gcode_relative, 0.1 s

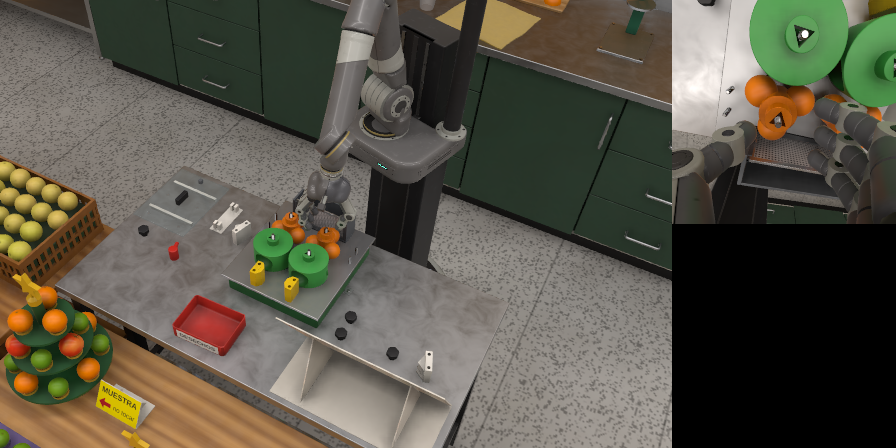R 403 97 202, 3 -5 -100, 46 -88 6, 59, tips 0 -40 176, 30 38 178, 0 42 178, -30 38 178. Base. Camera 1384 1008 1572, -52 -46 -72, -69 72 4

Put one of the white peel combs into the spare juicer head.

G91 G1 X7.8 Y-20.1 Z4.7 A0.3 B-0.2 C5.4 S74.7
